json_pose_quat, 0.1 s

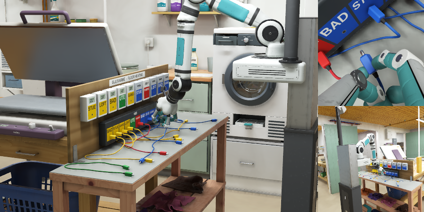R 571 26 62, 59 -27 -77, -79 2 -61, 39, tips 0 28 100, 13 -2 143, 16 22 108, -16 22 108, -12 -1 142. Base. Camera -345 2206 562, 38 -91 -18, -92 -38 0
{"arm": {"position": [0.571, 0.026, 0.062], "rotation": [0.138, -0.625, 0.701, -0.313], "gripper": 0.039, "thumb": [0.000, 0.028, 0.100], "index": [0.013, -0.002, 0.143], "middle": [0.016, 0.022, 0.108], "ring": [-0.016, 0.022, 0.108], "little": [-0.012, -0.001, 0.142]}, "base": [0.000, 0.000, 0.000]}

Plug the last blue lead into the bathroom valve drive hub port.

{"arm": {"position": [0.596, 0.026, 0.061], "rotation": [0.153, -0.659, 0.668, -0.310], "index": [-0.003, -0.001, 0.133], "little": [0.004, 0.001, 0.133]}}
